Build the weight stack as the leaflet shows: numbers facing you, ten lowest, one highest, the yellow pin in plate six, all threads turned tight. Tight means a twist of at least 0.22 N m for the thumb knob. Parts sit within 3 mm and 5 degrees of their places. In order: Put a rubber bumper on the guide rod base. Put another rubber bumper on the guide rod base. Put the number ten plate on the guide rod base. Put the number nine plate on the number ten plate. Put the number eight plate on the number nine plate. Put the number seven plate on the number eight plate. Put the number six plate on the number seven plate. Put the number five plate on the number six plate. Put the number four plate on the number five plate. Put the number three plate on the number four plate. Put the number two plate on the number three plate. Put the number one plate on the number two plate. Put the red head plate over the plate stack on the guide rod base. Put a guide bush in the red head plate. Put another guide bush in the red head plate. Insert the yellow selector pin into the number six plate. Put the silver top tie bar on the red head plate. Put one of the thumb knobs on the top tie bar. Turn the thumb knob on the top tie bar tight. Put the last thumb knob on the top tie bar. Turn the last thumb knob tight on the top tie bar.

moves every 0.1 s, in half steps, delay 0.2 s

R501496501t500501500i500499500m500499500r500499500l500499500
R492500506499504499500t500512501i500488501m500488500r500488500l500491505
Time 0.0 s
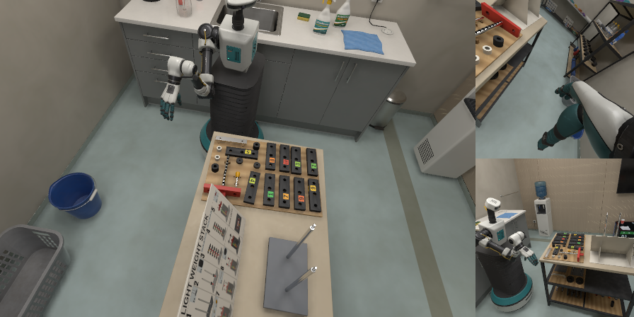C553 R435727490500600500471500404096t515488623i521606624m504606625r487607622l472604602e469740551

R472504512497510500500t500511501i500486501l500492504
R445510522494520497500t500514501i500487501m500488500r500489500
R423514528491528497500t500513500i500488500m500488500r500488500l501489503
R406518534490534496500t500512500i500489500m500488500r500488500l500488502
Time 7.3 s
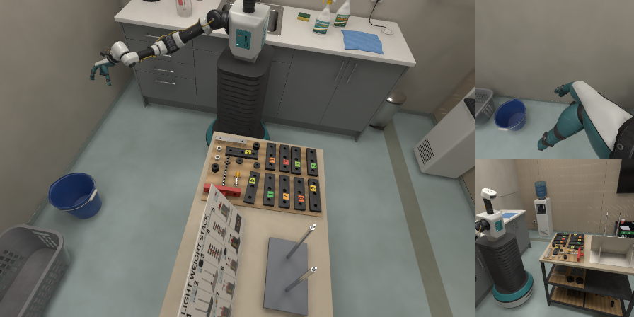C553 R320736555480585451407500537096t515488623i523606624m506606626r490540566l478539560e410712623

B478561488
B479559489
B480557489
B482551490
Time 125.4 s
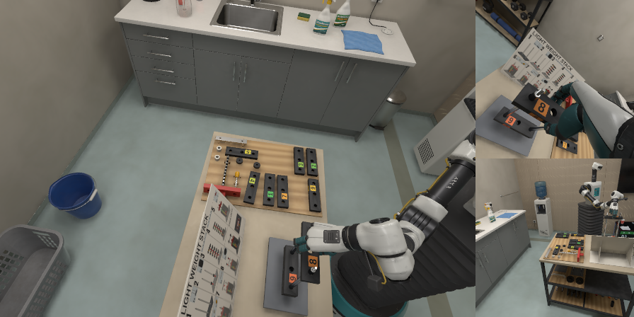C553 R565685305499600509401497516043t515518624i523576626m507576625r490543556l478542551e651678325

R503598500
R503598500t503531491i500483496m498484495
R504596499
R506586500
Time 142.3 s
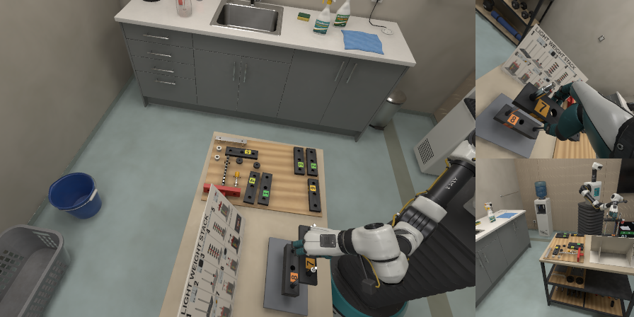C553 R565692305498599511401497515043t515517624i523575625m506575625r490543556l478542551e653681326

R504598499
R504588499
R504574499
R503560500
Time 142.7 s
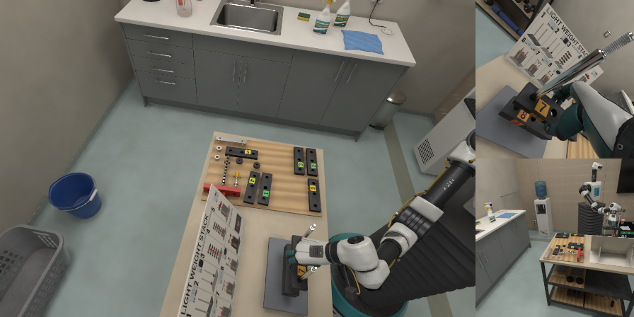C553 R565715305498599511401497515043t515517624i523575625m506575625r490543556l478542551e659690330

R503542500
R503530500
R504518499
R504512499
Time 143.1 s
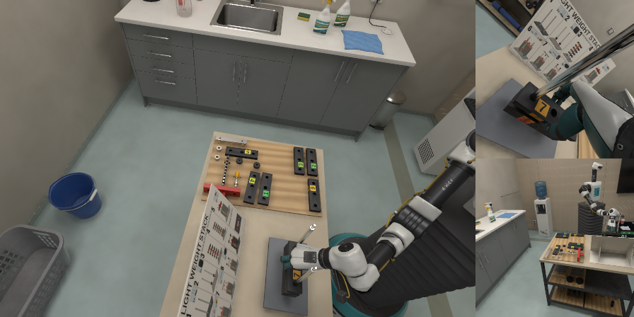C553 R565728305498599511401497515043t515517624i523575625m506575625r490543556l478542551e661693333

hold
R503494500
hold
hold
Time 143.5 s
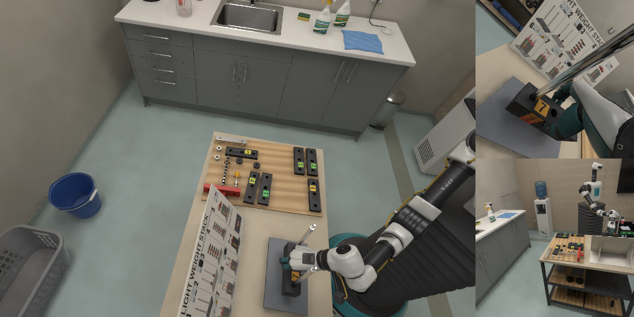C553 R565732305498599511401496515043t515517624i523575625m506575625r490543556l478542551e662694334

R503498500t501524495i500488498m500488497
Rt500508499i500496500m500496499
Rt500499500i500501500m500501500
Rt500497500i499503500m500503500
Rt500496500i500505500m500505500
Rt500492500i500510500m500510500r500498504l501498502
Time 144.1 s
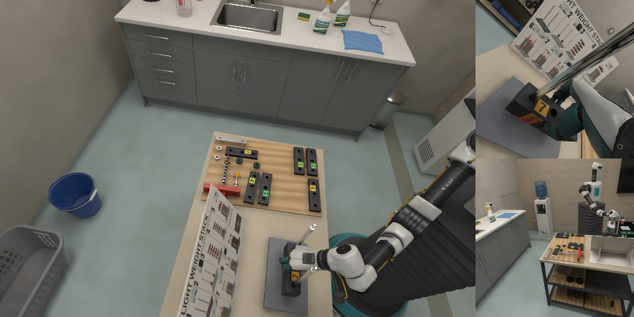C553 R565732305498599511401496515046t515515624i524576625m506576626r490543556l478542551e661694334

Rt500494500i500506500m500507500r500499503l500499503
Rt500497500i500503500m500503500r500498507l501498506
R504494499t500501500r500499504
R504476499r500500504l500500503
